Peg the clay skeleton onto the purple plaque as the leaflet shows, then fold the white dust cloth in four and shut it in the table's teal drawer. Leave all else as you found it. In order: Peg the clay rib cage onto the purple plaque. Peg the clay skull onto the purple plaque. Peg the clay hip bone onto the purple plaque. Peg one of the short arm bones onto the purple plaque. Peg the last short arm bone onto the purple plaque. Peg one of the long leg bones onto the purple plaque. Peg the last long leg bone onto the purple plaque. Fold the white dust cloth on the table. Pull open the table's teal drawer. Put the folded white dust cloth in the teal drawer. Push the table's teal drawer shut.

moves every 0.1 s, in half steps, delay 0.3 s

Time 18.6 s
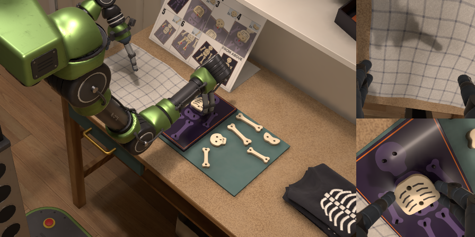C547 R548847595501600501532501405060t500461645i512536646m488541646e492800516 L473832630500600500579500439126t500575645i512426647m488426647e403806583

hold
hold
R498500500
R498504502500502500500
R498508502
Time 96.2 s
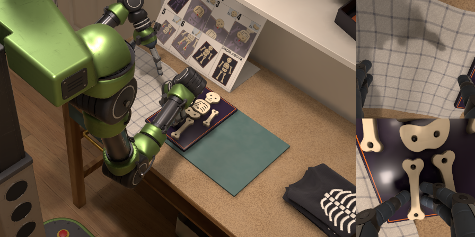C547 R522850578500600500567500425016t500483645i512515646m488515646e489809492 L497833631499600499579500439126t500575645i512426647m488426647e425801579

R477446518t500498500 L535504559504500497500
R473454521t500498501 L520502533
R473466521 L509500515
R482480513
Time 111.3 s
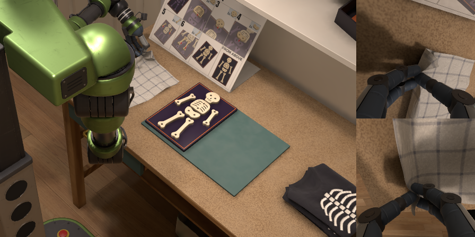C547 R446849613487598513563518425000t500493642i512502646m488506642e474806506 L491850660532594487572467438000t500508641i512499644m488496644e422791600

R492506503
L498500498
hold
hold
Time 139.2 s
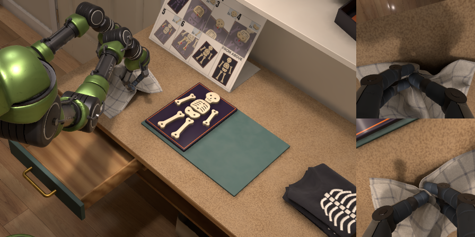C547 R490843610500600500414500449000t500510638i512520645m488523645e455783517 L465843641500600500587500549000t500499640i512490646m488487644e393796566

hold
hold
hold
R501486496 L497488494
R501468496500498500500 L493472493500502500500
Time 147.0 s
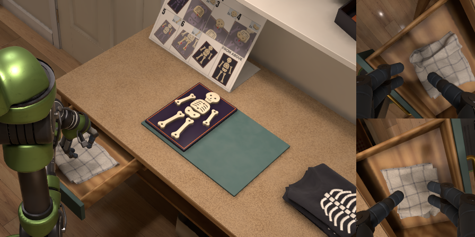C547 R451846536507600507416510447036t500473645i512526647m488526647e441811439 L419848562507600507599492509036t500527645i512474647m488474647e330804504

R484504491502500498500t500504500i500495500m500495500 L500500512
R464508480504498497500 L499500529
R430514462505496495500t500504500i500495500m500495500 L500492555
R401518449507494493500t500504500i500495500m500495500 L502484577
R381520439508494490500t500504500i500495500m500495500 L503476593
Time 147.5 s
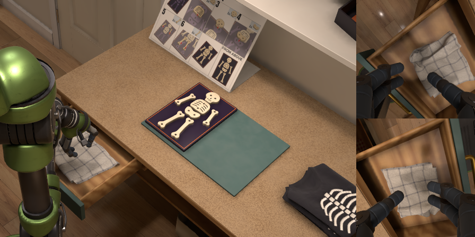C547 R451846536507599507416510447035t500474645i512525647m488525647e441811440 L419847563507600507599492509036t500527645i512474647m488474647e331805504

R372522434510494490500t500504500i500495500m500495500 L504474599
R368522433510494490500t500504500i500495500m500495500 L504474601
R368526433510494490500t500504500i500495500m500495500 L503474603
R374538436508494490500t500504500i500495500m500495500 L502474601
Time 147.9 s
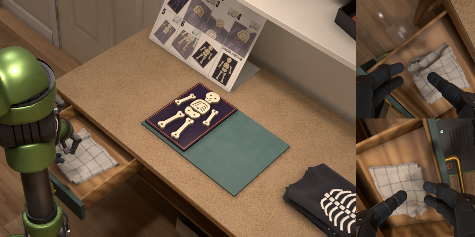C547 R437848529511599511418515445023t500479645i512519647m488519647e446810434 L419845573507600507599492509036t500527645i512474647m488474647e340808506

R386554444509494492500t500504500i500495500m500495500 L502474597
R415578457505494495500t500504500i500495500m500495500 L503478581
R442600472504496497500t500504500i500494500m500495500 L503482560
R470614483t500504500i500494500m500495500 L503488536
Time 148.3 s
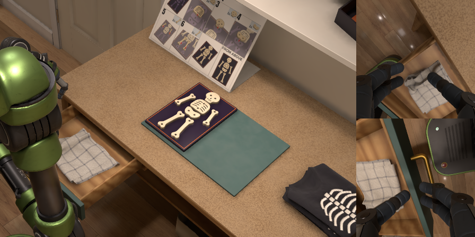C547 R417852519517597517421524444013t500484645i512514647m488513647e453810438 L420841590507600507599492509036t500527645i512474647m488474647e352811516

R489614494t500504500i500495500m500495500
R507594507500500500500t500504501
R522566522502500498500t500504501
R537538538505500495500t500503500
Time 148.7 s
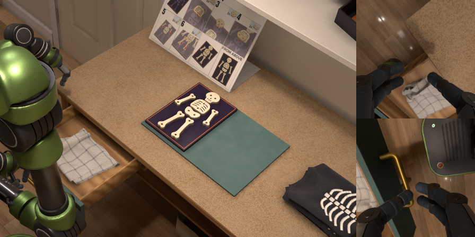C547 R406866514519596521423528442003t500488645i512508647m488508647e452811443 L420838601507600507599492509036t500527645i512474647m488474647e358812525

R550518552509500492500t500507496i500494497m500494497
R563508568514500489500t500513493i500489495m500489495
R578508583517500485500t500517489i500480489m500480489
R589508595521500482500t500516489i500477487m500477487
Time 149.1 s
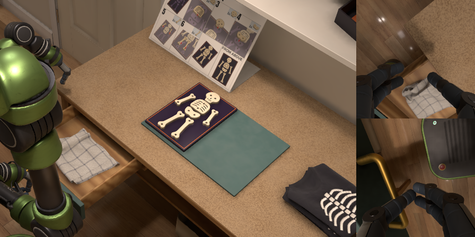C547 R408879516520596521423529443000t500493646i512505647m488505647e450811444 L420838602507600507599492509036t500527645i512474647m488474647e358812526

R594510601521500482500
R596510602521500480500t500510492i500481489m500481489
R596512602521500480500i500482490m500482490
R596512602521500480500
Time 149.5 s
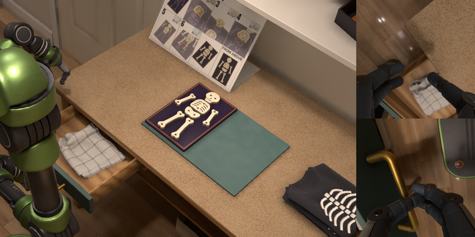C547 R419880527527592529426539446000t500506638i512502645m488502645e448811443 L420838601507599507599492509036t500527645i512474647m488474647e358812525

R596512602521500480500t500510494
R596512600521500480500
R593514597519500480500t500511494i500482490m500482490
R578512581515498483500
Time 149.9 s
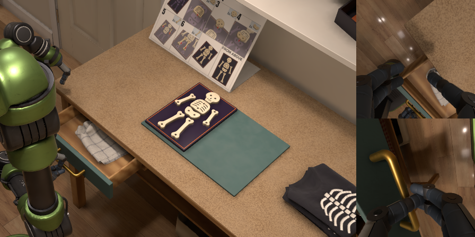C547 R433881543536584540430553451000t500506637i512501645m488501644e443811445 L420838602507599507599492509036t500527645i512474647m488474647e358812526

R563512564512498488500
R548510548509500492500
R537510538507500495500
R529510527t500510494i500484491m500484491
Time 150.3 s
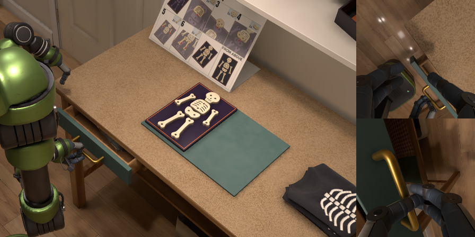C547 R447881558545575549437565458000t500506637i512500644m488500644e439812453 L420838602507599507599492509036t500527645i512474647m488474647e358812526

R520510519t500504498i500489495m500489495
R515508514t500499501i500494498m500494498
R512508512t500493504i500499500m500499500
R512508512t500489506i500503502m500503502
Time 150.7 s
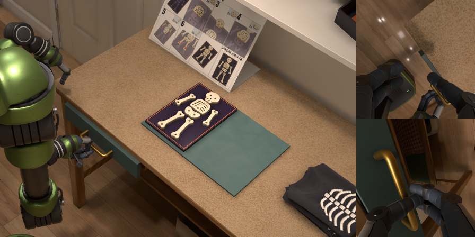C547 R453882565548570552440570461000t500506638i512500644m488500644e438811458 L420838602507599507599492509036t500527645i512474647m488474647e358812526

R512506510t500489505
R512506510
R512506510
R512506510
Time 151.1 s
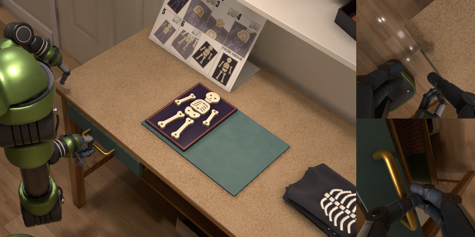C547 R454882566548570553440570461000t500503638i512501646m488501646e437811459 L420838602507599507599492509036t500527645i512474647m488474647e358812526

R512504510t500490504i500503501m500503501
R512504510
R514504512t500489505
Rt500489505m500503502
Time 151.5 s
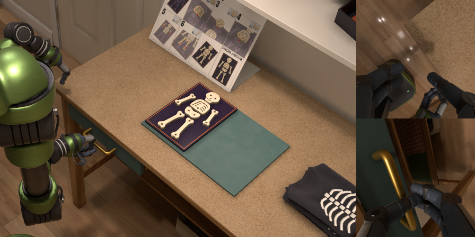C547 R455882567548570553440570461000t500503638i512501646m488501646e437811459 L420838602507600507599492509036t500527645i512474647m488474647e358812526

R514504512i500503502m500503502
Rt500488505
Ri500503502
hold
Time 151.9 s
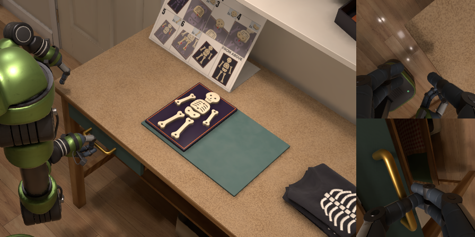C547 R455882567548570553441570461000t500504637i512502646m488502646e437811460 L420838602507599507599492509036t500527645i512474647m488474647e358812526

hold
Rt500487506m500503501
hold
L505502503
L507502503
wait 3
R502504498t500489505i500502501
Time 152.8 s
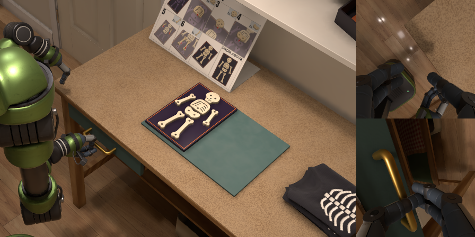C547 R455882567548570553441571461000t500504635i512503647m488503647e437811460 L420838602507599507599492509036t500527645i512474647m488474647e359812526

R489502484t500485506i500507501m500506502
R476500468t500474508i500518503m500518503
R461494454t500468507i500522502m500527503
R449480444t500473505i500523501m500523501
R442468438t500480503i500514499m500513499
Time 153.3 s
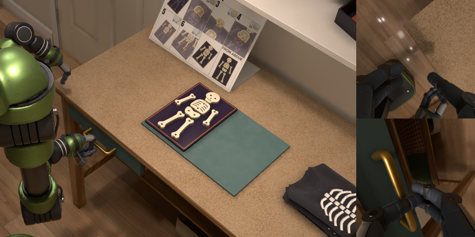C547 R455882567548570553440570461000t500501636i512503647m488503647e437811459 L421838602507600507599492509036t500527645i512474647m488474647e359812526

R439456436t500493501m500505498
R442452438t500500501i500502499 L500500498
R452458448t500503500i500500499m500500499
R464468460t500503500
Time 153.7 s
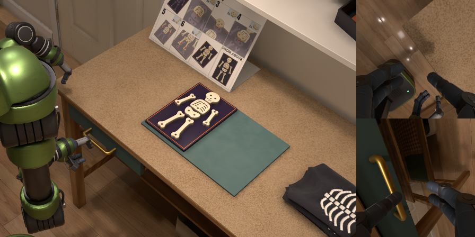C547 R448880559548570552440570461042t500469644i512527649m488528649e439812453 L421838602507600507599492509036t500527645i512474647m488474647e359812526

R479480475t500502500
Ri500500499m500499499
hold
R498498498t500501501i500499499
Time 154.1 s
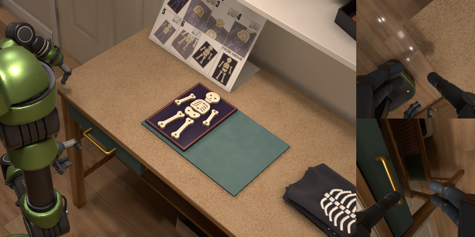C547 R440874550548571552440570461043t500469644i512529648m488529648e443812446 L421838602507600507599492509036t500527645i512474647m488474647e359812526

hold
hold
hold
hold
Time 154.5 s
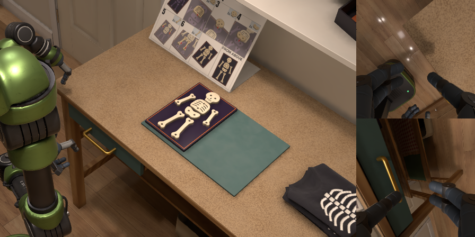C547 R439873549548571552440570461041t500470645i512529647m488528647e443811445 L421838602507600507599492509036t500527645i512474647m488474647e359812526

hold
hold
hold
hold
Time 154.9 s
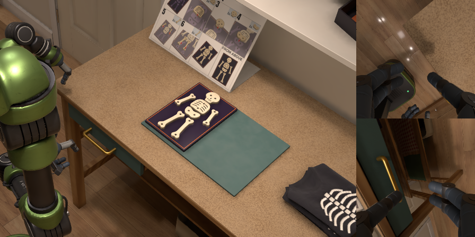C547 R438873549548571552440570461040t500471645i512528647m488528647e443811446 L421838602507600507599492509036t500527645i512474647m488474647e359812526

hold
hold
hold
hold
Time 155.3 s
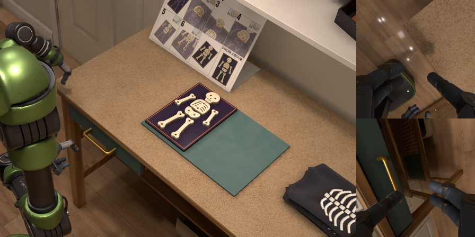C547 R438873549548571552440570461040t500471645i512528647m488528647e443811446 L421838602507600507599492509036t500527645i512474647m488474647e359812526

done
